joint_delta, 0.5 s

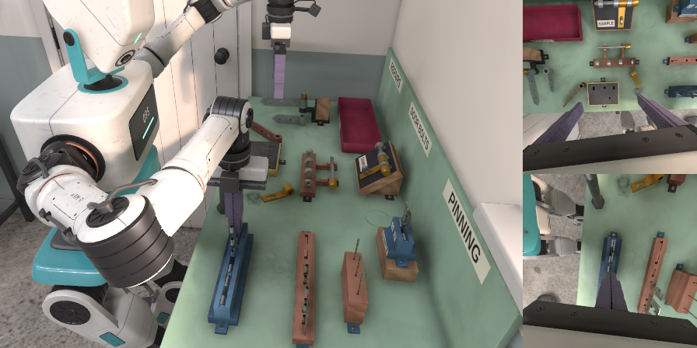R joints 115 48 -96 123 -69 92 -9, 353 -175 984, 0 0 -100, 99 -11 0, 0. L joints 130 40 -100 86 119 -108 47, 449 232 1134, 0 0 -100, 0 -100 0, 128. Torso joints 311. Base. Camera 401 -770 1545, 1 81 -58, 100 0 2

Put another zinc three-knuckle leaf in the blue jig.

R474503486515468479507499 B500500500
